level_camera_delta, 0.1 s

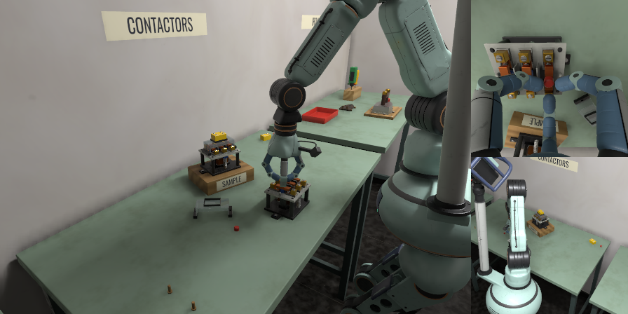R 123 413 746, -1 100 0, -92 -1 -39, 19, tips 0 -18 132, 15 9 133, -15 9 132. Base. Camera 512, -1 41 91, 100 3 0

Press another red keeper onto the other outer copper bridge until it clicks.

R487491492500500500502t500499500i501501500m499500500
